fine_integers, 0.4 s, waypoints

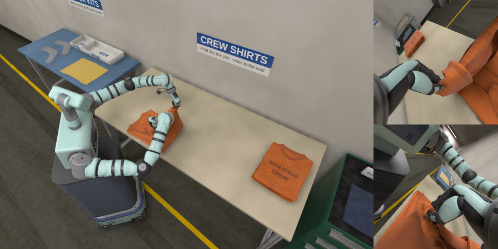R 458 11 261, -11 16 -98, -57 80 19, 2, tips 13 22 104, 18 37 104, 3 37 105. L 633 150 261, -13 15 -98, -63 75 20, 0, tips 12 -32 105, 18 -44 106, 6 -44 106. Base. Camera 496 -885 1317, 13 62 -77, 97 -24 -3
45788,1103,26135,9291,-29277,-2871,241,1349,2179,10414,1777,3689,10364,324,3672,10488,63282,14975,26085,10520,-28761,-2872,0,1245,-3173,10484,1824,-4413,10607,550,-4441,10590,0,0,0

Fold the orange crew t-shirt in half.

42986,4592,24545,9236,-29159,-3151,0,1614,5208,9194,1489,1882,9275,489,2796,9938,60668,18296,24403,10487,-28678,-3176,0,1644,-6341,8796,1587,-2266,9412,408,-3244,9923,-10,13,0
